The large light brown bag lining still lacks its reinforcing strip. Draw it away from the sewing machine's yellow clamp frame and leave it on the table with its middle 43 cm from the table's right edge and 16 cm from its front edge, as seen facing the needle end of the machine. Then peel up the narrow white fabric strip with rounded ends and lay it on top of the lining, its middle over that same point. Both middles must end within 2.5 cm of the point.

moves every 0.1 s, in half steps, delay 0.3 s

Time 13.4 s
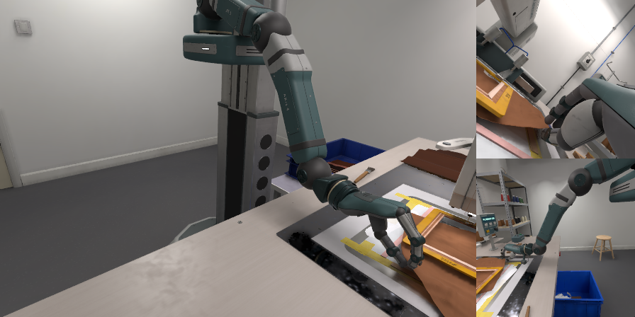C523 R578582340535571439535429438006t515534624i521554626m504557626e521493433

R493484511t500506500m500495500
R491480513t500506499i499496499m500498499
R491482513t501513496i499492497m500497498
Rt502518493i498489495m500495497
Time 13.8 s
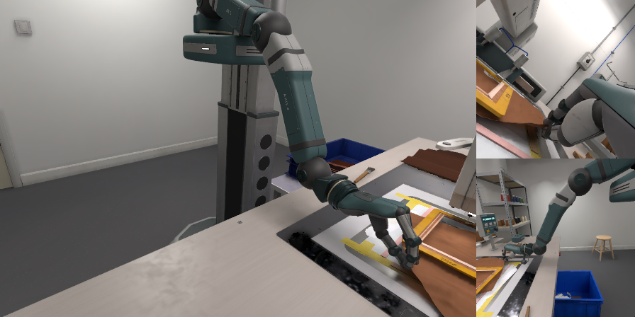C523 R577581341535571439535429439000t515537625i522549625m504549626e521490432

Rt503520492i498487494
R500500502
hold
Rt504517494
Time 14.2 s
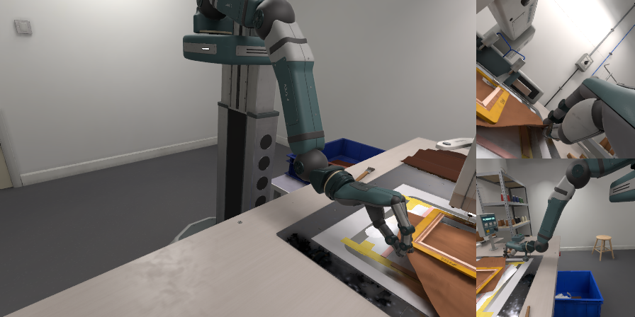C523 R576578343535571439535429439000t514539625i521549625m504547625e522485431

hold
hold
hold
hold
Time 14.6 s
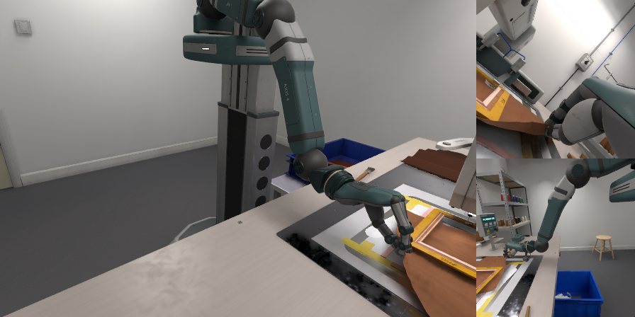C523 R576578343535571439535429438000t512540624i518549625m503546625e522485431

hold
hold
hold
hold
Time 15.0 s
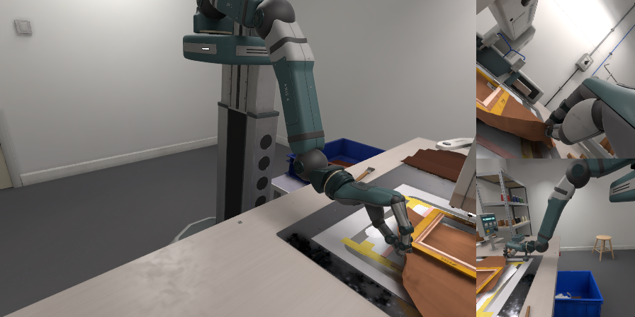C523 R576578343535571439535429439000t512540624i518549625m503546625e522485431

hold
hold
R498500502
R491496511
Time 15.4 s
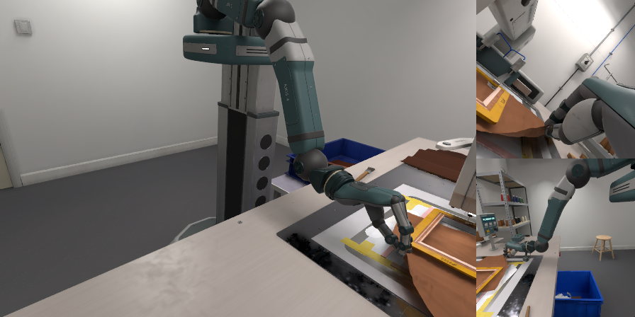C523 R576578343535571439535429438000t512540624i518549625m503547625e522485431

R480492524
R466488541500502500500
R453486558
R444486569500502500500
R439490579500502500500
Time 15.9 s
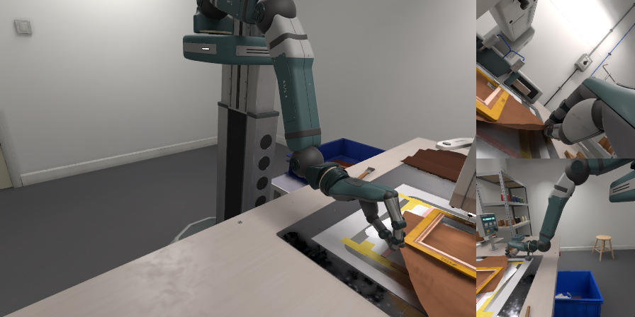C523 R573577347535571438535429438000t512540624i518549625m503547625e522482431

R437494583500502500500
R435496585500504500500
R429498582500504500500
R421500574500508500500
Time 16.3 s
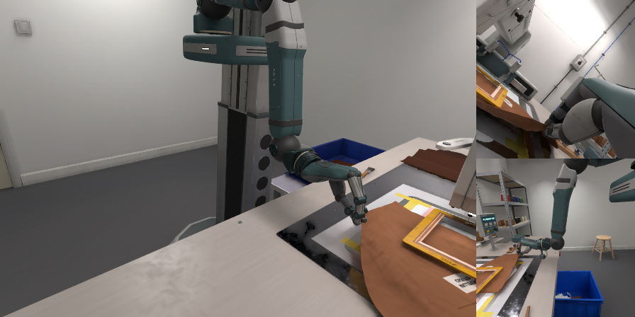C523 R560574364533571438534429438000t512540624i518549625m503547625e521470428

R412504547500512500500
R404508516500516500500
R406510478500520500500
R412510446500522500500
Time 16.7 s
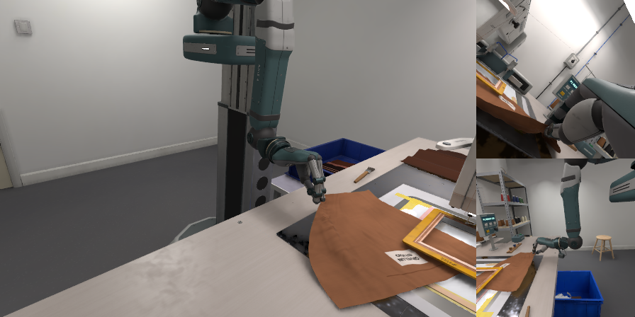C523 R546574378531571436531429436000t512540624i518549625m503547625e518468427

R418510429500522500500
R420512425500520500500
R422512423500520500500
R422510423500518500500
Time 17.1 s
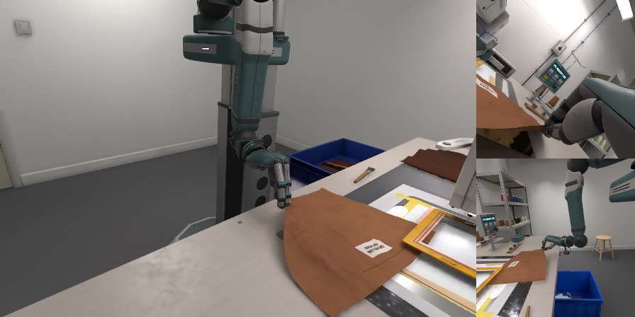C523 R527576371522571433522429433000t513541624i518549625m503547625e508470423

R428508428500516500500
R435508436500514502500
R450506452500510502500
R467504469500506500500
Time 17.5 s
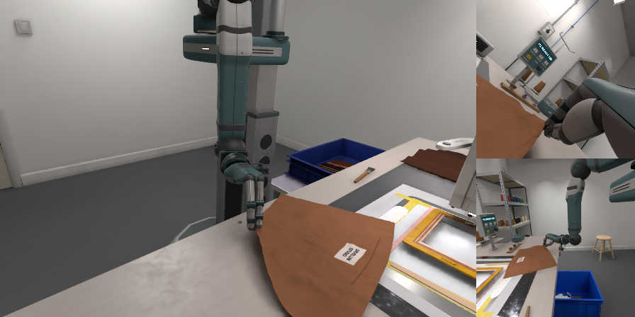C523 R511578355513571430512429430000t513541624i518549625m503547625e497473420

R483502487500504500500
R492500495
hold
hold
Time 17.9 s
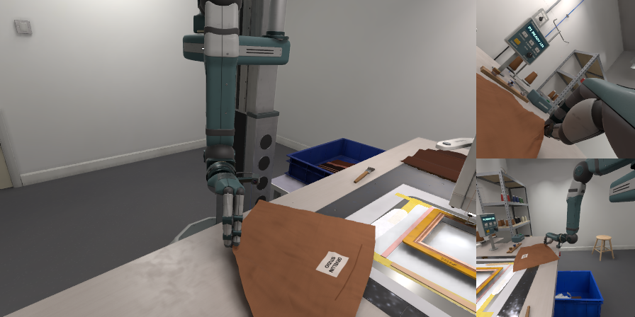C523 R502580346508571430508429430000t513541624i518549625m503547625e490475419

hold
R492502495500502500500
R483508488
R475514482500504500500
R470516477500506500500
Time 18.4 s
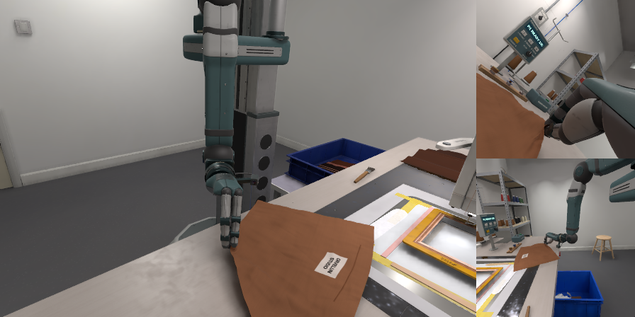C523 R501580346507571430508429430000t513541624i518549625m503547625e490476419

R468516475500506500500
R468516475500506500500
R472512480500506500500
R479510486
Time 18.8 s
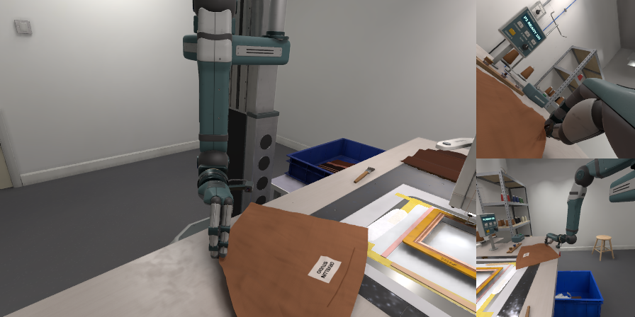C523 R496583342505571429505429430000t513541624i518549625m503547625e487479419

R487504493
R494502497
hold
hold
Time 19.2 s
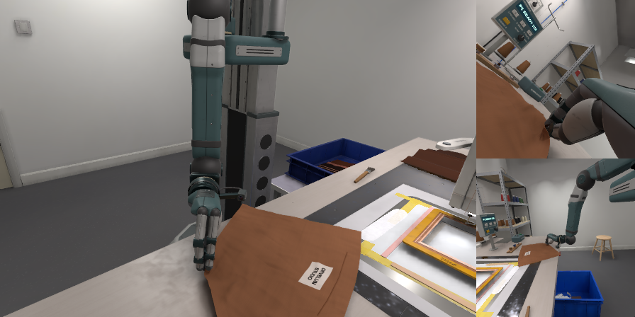C523 R491585337503571429503429429000t513541624i518549625m503547625e484483420

hold
R500498498t504516494i501488495
R500496496t503506497i502496498m500505500
R501496494t502489500i502514502m499518502
R498498496t502482501i502522501m499524501
R498498496t502480500i500521500m501519500
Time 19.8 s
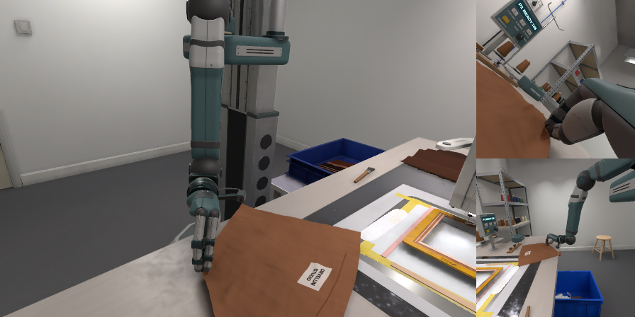C523 R491585337503571429503429429000t513541624i519549625m503547625e484483420

R500496496t501488500i500513499m501511499
R501496494
R501498494t500496500
R501498494t500496500
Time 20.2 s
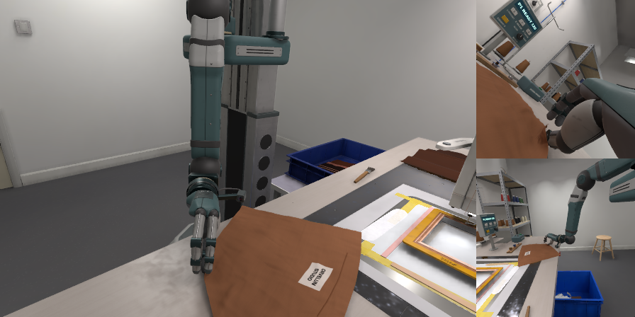C523 R491584336503571429503429429026t515527625i521567626m503568626e484483420

R498498496
R488496501500502500500
R478496504500504500500
R469488507502506500500
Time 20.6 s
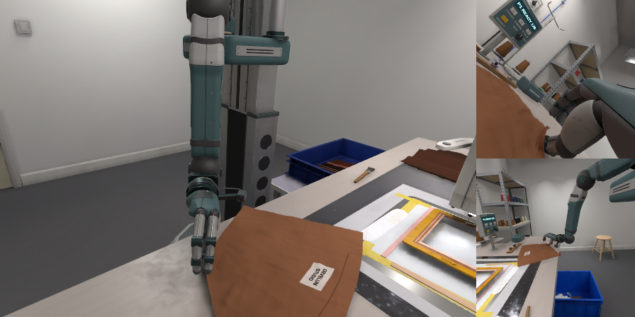C523 R491584335503571429503429429036t515522624i521573625m504572625e484483420

R465478509504506498500t500501500
R471458508508504499500t500502500
R484446503510502501500
R494450499510500501500
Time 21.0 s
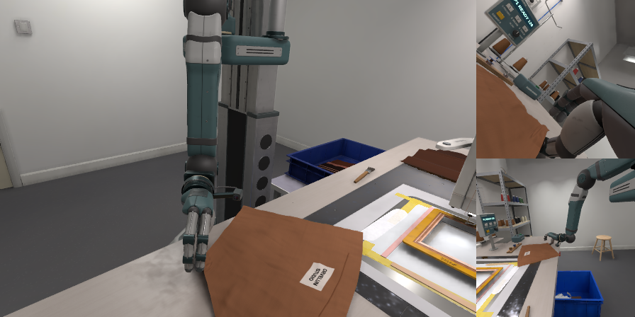C523 R486582336501571430501430429038t515519624i521573625m504572625e481479419

R498466500508500501500
R498482500
hold
hold
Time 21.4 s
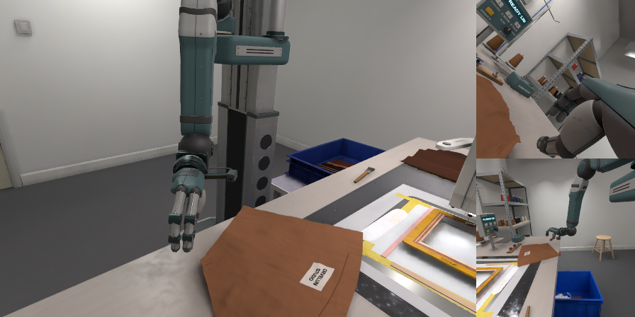C523 R483573337499575434500434425036t515521624i521573625m504572625e480468418

hold
R514498505504498498500t500504500i500495500m500495500
R531494513508494499500
R556492521514490501500i500495500m500495500
R576488527520486502500t500503500i500496500m500496500
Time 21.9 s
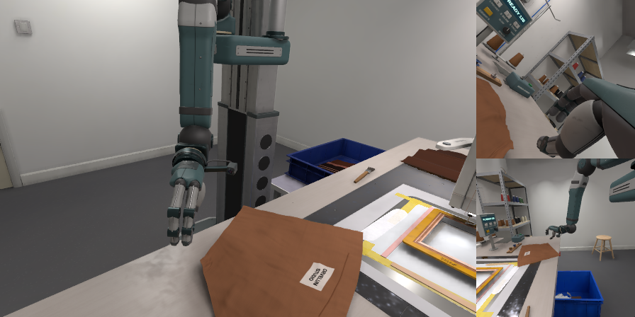C523 R483571337499577436500436423036t515521624i521573625m504572625e480464418

R592488532524484502500t500503500
R601490535526482502500t500499500i500499500m501500500
R605494537526480502500t500504499i500497499m500498499
R607496537526480504500t500502500i501500500m501500500
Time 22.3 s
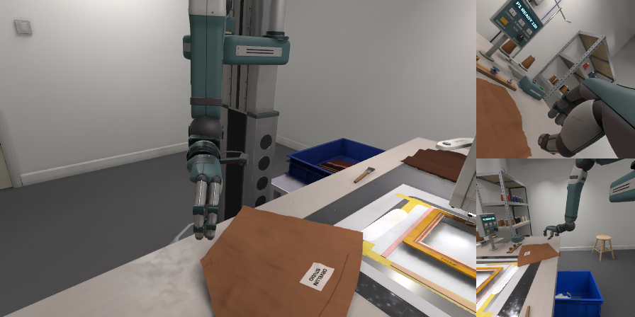C523 R493570341503582443505443418027t515525624i521567625m504567625e485458419

R607500537526480504500t500503500i500498500m500498500
R609502535526480506500t500507499i500495499m500498500
R609506535526480506500t501510498i499493498m500496499
R609508537525480508500t500498500i500502500m500501500
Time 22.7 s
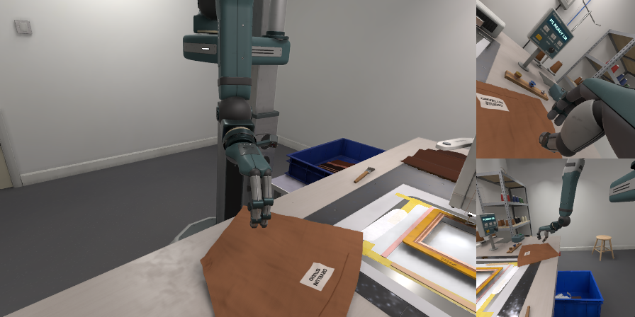C523 R518569350508592462520462410021t515528624i521564625m504565625e499447423

R609510537525480508500t499495501
R607510537523480510500m500503501
R601510535521480510500i500502501
R592510532519482510500
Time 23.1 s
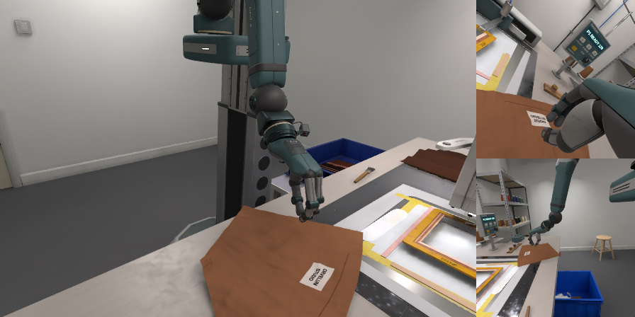C523 R537571357507598479533478408011t516535623i521560624m504562625e508445426

R570508524515488507500
R547504518510492505500
R525502510
hold
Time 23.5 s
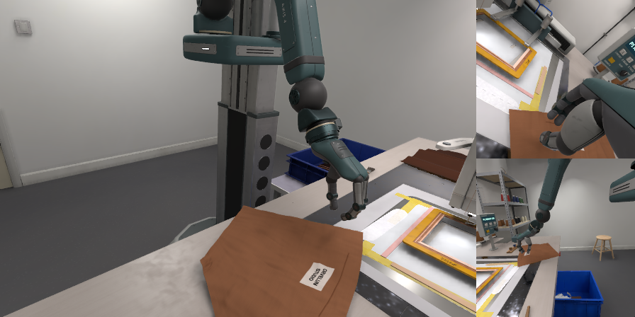C523 R558573365502600496547495412021t515529624i521565625m504565625e519446430

hold
hold
R512506503500498500500
R524516504500496500500
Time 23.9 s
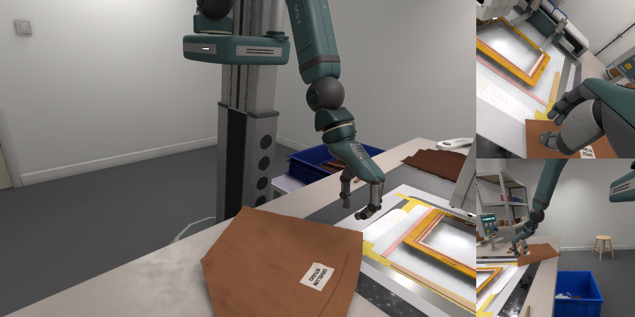C523 R564574367500600500550500414021t515529624i521565626m504565625e522447432

R538526505500494500500
R546534506500492500500
R546536506500494500500
R540536507500494500500
R524530504
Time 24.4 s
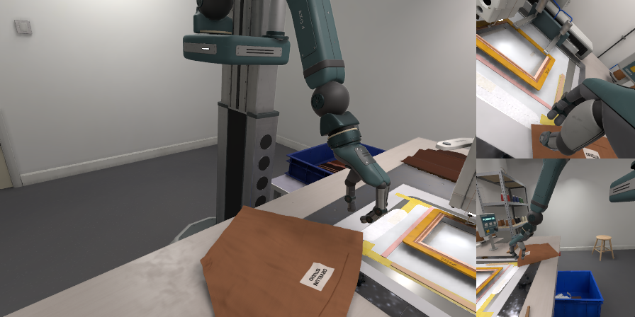C523 R568577368500600500553500415021t515529624i521565626m504565625e524451432

R510524503
R504520502
R502516500
hold
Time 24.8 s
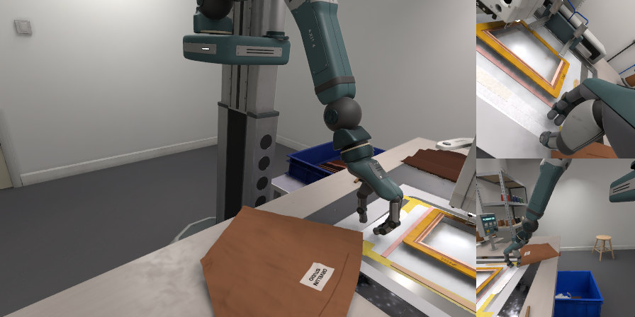C523 R576584369499600501556501417021t515529624i521565626m504565625e528460433

R498506502500500500500
Ri500502500
hold
Rt500504500i500497500m500496500
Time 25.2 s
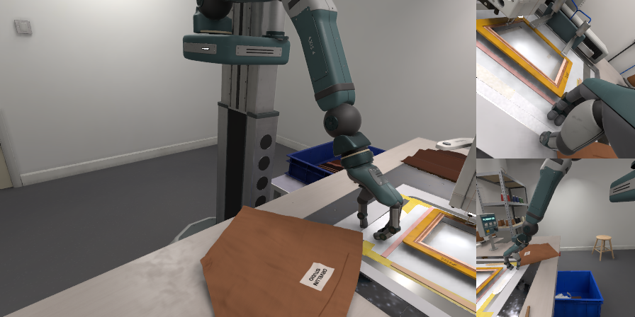C523 R577587369500600500556500417021t515529624i521564625m504565625e528463433

hold
Rm500495500
Rt500504500i500496500m500495500
Rt500504500i500496500m500495500
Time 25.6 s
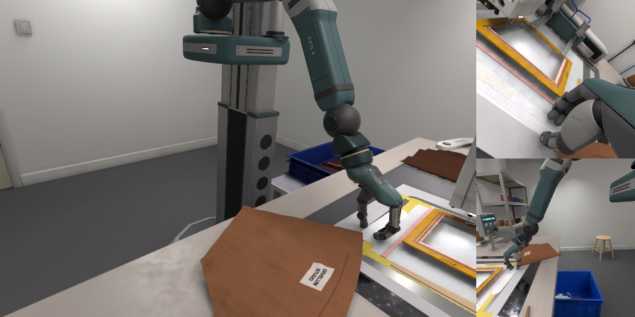C523 R577587369500600500556500417020t515529624i521564625m504564625e528463433

Rt500505500i500496500m500495500
Rt501506500i500496500m500495500
Rt501506500i500496500m500495500
Rt501507499i500496500m500495500
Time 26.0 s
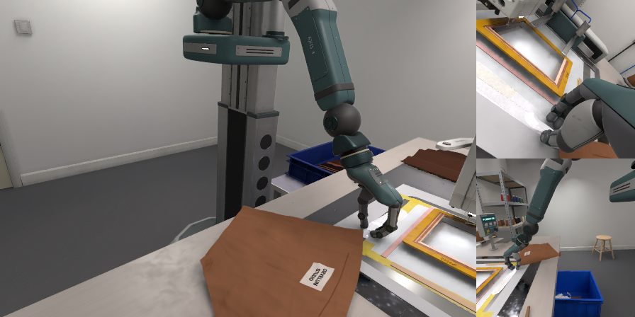C523 R577587369500600500556500417012t515531625i521559625m504557625e528463433

Rt500508499i500495500m500495500
Ri500495500m500495500
Rt500506500i500495500
R498506502t500506500i500495499
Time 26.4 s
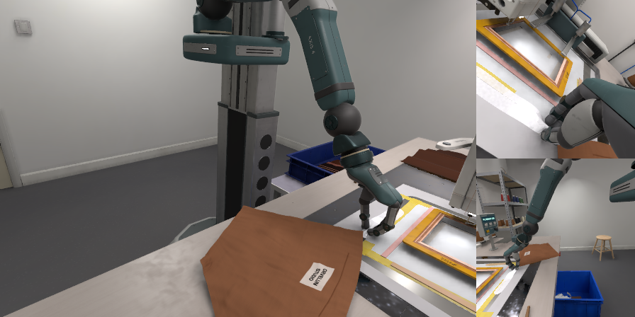C523 R577587369500600501556501417003t515535625i521554625m504552625e528463433

Rt501509497m500497498
Rt501516494i499490496m500495497
Rt502521491i498486494m501493496
R498504500t502521492
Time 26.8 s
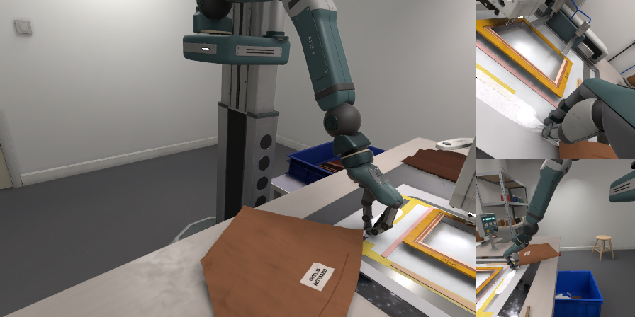C523 R577587369500600500556500417000t515538626i521551626m504548626e528463433

R498494500
R498482502
R498472502
R498470504
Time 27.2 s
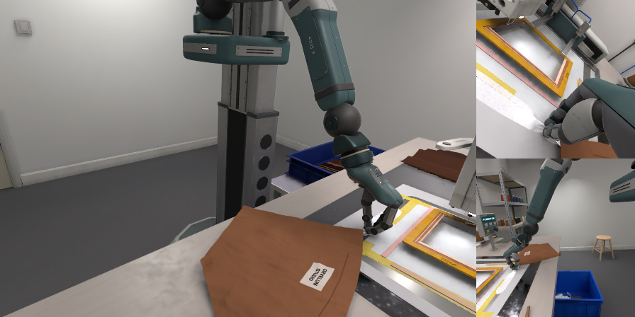C523 R577587369500600500556500417000t514539625i518550625m505546625e528463433

R498480502
hold
hold
hold
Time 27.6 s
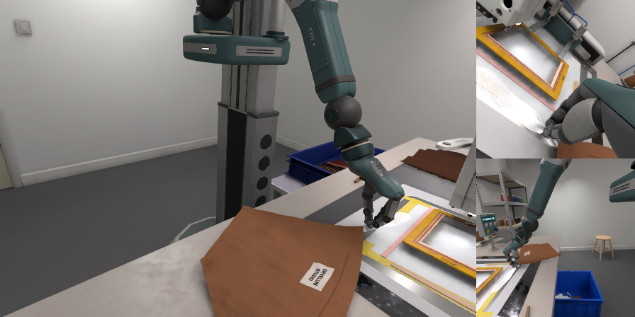C523 R576582369500600500556500417000t514539625i517551625m505547625e528458434

R504490504
R507476507500498500500
R511458509
R511444509500498500500
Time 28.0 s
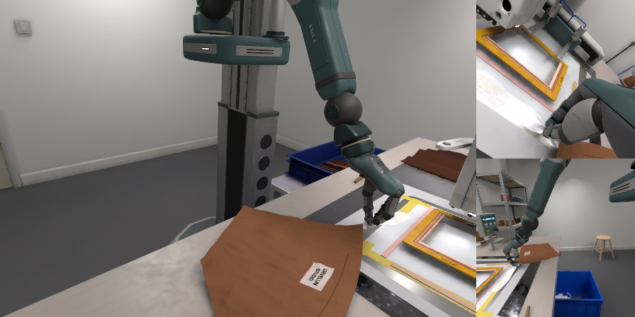C523 R576581370500600500556500417000t514539625i517551625m505547625e528457434

R503436506
R496432500
R485430491500502500500
R475430484500506500500
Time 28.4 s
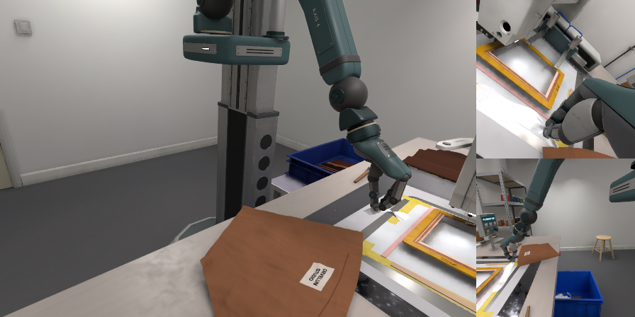C523 R578572371500600500557500418000t514539625i517551625m505547625e528450435

R462438479500508500500
R450450474500510500500
R438464471502512500500
R432476468502512500500
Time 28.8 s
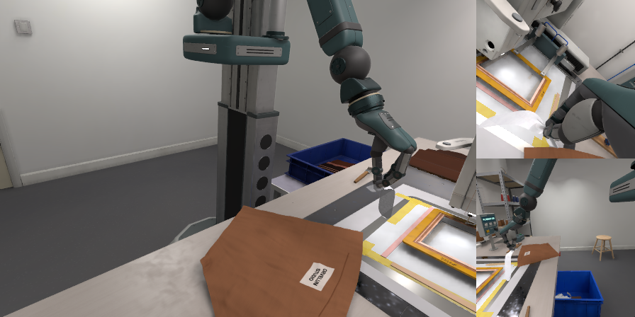C523 R575557369500600500555500417000t514539625i517551625m505547625e525438437

R430488468500512500500
R430498468500512500500
R432510468500512500500
R434520470500512500500
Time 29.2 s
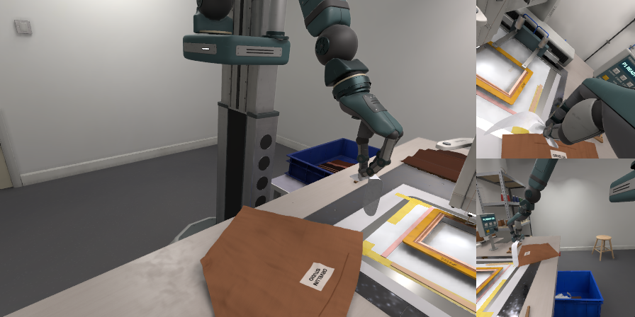C523 R562550363500600500548500412000t514539625i517551625m505547625e518431437

R438528473500512500500
R442534473500510500500
R444536473500510500500
R444538475500510500500
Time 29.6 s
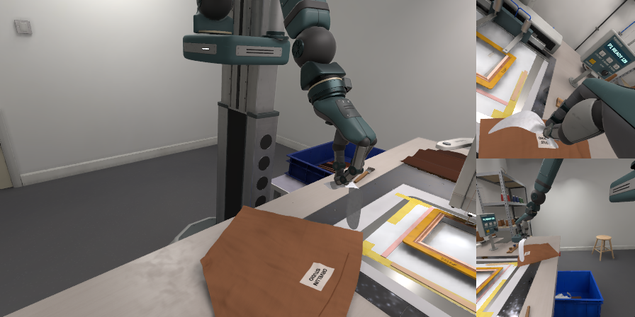C523 R548553357500600500540500408000t514539625i517551625m505547625e512431433

R446540477500510500500
R448542477498510500500
R448544477500510500500
R450544478500508500500
